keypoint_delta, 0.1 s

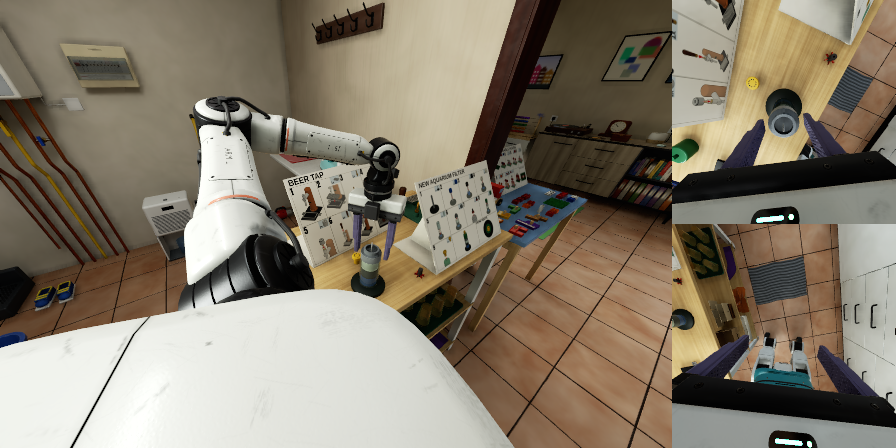R 283 150 20, 0 100 0, 23 0 -97, 128. L 97 388 479, 0 100 0, 90 0 -43, 72. Base. Head 77 32. Camera 523, 0 54 84, 100 0 0

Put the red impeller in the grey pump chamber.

R500500500 L504467501501499503498499497 B500500500
